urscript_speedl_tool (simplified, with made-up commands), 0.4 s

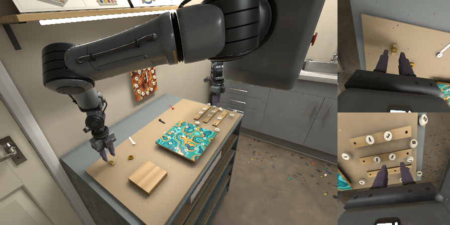R 271 529 960, 0 100 0, 60 0 80, 36. L -322 566 568, 0 100 0, 61 0 80, 31. Base. Camera 633, -4 52 85, 100 7 0

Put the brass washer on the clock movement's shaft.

right: speedl(in_tool([0.000, 0.000, 0.000, 0.00, 0.00, 0.00]), a=5)
right: rq_move(157)
left: speedl(in_tool([0.001, 0.001, 0.076, 0.00, 0.00, 0.00]), a=5)
left: rq_move(171)
set_base([0.000, 0.000, 0.000])
